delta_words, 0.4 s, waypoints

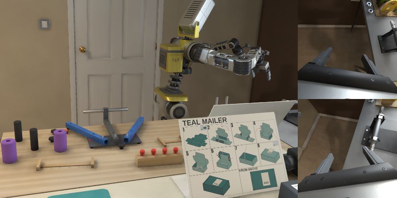R 718 415 1979, 41 80 44, 73 0 -69, 92. L 730 417 2303, 60 80 2, 3 0 -100, 92. Base. Camera 670, 1 28 96, 100 -4 0

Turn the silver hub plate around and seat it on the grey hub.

R left 1 up 1 tipaway 0 L left 2 up 1 tipaway 0 B405502471
